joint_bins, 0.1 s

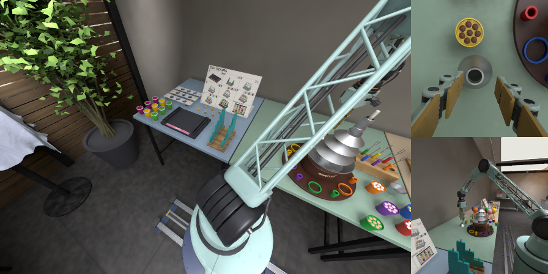R joints 114 44 86 0 51 -77, -317 -790 867, 1 3 -100, 60 80 2, 57. Torso joints 14. Base. Camera 20 141 1443, 35 -59 -73, -86 -51 0

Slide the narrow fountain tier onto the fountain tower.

128 129 128 128 126 128 82 128 128 128 128
